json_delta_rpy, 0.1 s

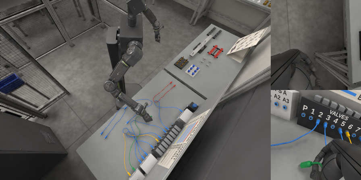R 221 -547 38, 27 20 -94, 60 -80 0, 0, tips 14 35 91, 16 43 92, 6 37 57, -8 34 52, -17 33 47. L 373 344 136, 9 -93 -36, -29 -37 88, 9, tips 14 -24 90, 15 -55 91, 6 -36 62, -8 -34 55, -18 -33 50. Base. Camera 60 -844 1160, 2 46 -89, 100 0 2

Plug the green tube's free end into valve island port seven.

{"right": {"position": {"x": -1.6, "y": -1.0, "z": -4.9}, "rotation": {"roll": -1.6, "pitch": 2.1, "yaw": -0.3}, "ring": {"ring_x": 0.1, "ring_y": -0.1, "ring_z": -1.2}, "little": {"little_x": -0.2, "little_y": 0.0, "little_z": -1.1}}}
